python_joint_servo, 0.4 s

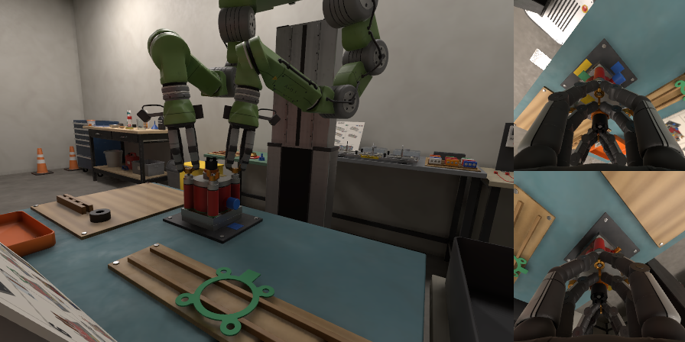R joints -18 -13 73 40 139 132 -73, 469 -39 151, -10 10 -99, -71 -70 0, 0, tips 19 -8 147, 18 8 147, -18 9 147, -18 -8 147. L joints -25 -34 60 86 135 132 22, 388 42 152, 10 -10 -99, 72 70 0, 1, tips 18 8 147, 18 -9 147, -18 -8 147, -18 8 147. Torso joints 848. Base. Camera 889 427 263, -82 -53 -20, -55 84 3
right.servo_j([-0.312, -0.219, 1.274, 0.706, 2.430, 2.300, -1.277])
right.gripper.move(0.000)
right.move_thumb(0.019, -0.008, 0.147)
right.move_index(0.018, 0.008, 0.147)
right.move_middle(-0.018, 0.009, 0.147)
right.move_ring(-0.018, -0.008, 0.147)
left.servo_j([-0.432, -0.591, 1.051, 1.497, 2.355, 2.296, 0.383])
left.gripper.move(0.001)
left.move_thumb(0.018, 0.008, 0.147)
left.move_index(0.018, -0.009, 0.147)
left.move_middle(-0.018, -0.008, 0.147)
left.move_ring(-0.018, 0.008, 0.147)
torso.move(0.848)
base.move(0.000, 0.000, 0.000)

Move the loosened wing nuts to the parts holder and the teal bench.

right.servo_j([-0.312, -0.225, 1.291, 0.704, 2.419, 2.315, -1.287])
right.move_thumb(0.019, 0.010, 0.137)
right.move_index(0.018, -0.017, 0.132)
right.move_middle(-0.018, -0.015, 0.133)
right.move_ring(-0.018, 0.015, 0.133)
left.servo_j([-0.430, -0.596, 1.065, 1.498, 2.345, 2.312, 0.371])
left.gripper.move(0.000)
left.move_thumb(0.018, -0.008, 0.138)
left.move_index(0.018, 0.015, 0.133)
left.move_middle(-0.018, 0.016, 0.133)
left.move_ring(-0.018, -0.016, 0.133)
